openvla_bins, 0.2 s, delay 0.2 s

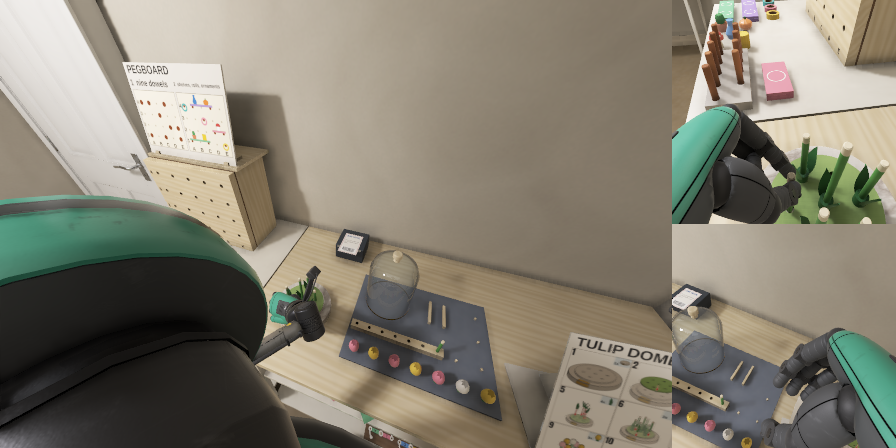R 400 113 238, -40 64 66, 29 -59 75, 30, tips 15 24 125, 21 69 126, 4 70 125, -12 70 122, -28 72 109. L -133 232 687, 12 28 95, 98 14 -16, 0, tips 15 -37 124, 16 -55 125, 7 -45 63, -10 -43 56, -22 -42 51. Base. Head 42 38. Camera 717, 0 -79 -62

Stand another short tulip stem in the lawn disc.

128 128 128 128 128 128 80 128 128 128 128 128 128 128 128 128 128 128 128 128 128 128 128 130 129 128 128 128 0 128 128 128 128 128 128 128 128 128 128 128 128 128 128 128 128 128 128 128 128
